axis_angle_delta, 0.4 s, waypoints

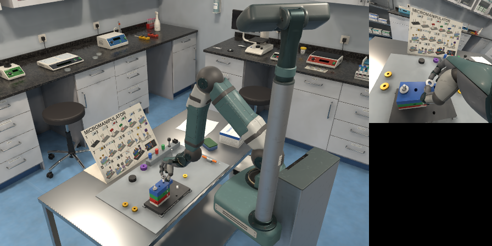R 518 121 141, 13 40 -91, 95 -32 0, 11, tips 17 25 106, 19 57 108, 7 44 68. Base. Camera -471 875 1125, 65 -58 -49, -67 -74 0

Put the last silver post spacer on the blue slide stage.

position: 0.1 0.0 -1.1; rotation: -0.72 0.22 -0.66 0.2; gripper: 0.9; thumb: 0.0 0.1 -0.1; index: 0.0 -0.4 -0.1; middle: 0.0 0.0 0.0
base: 0.0 0.0 0.0
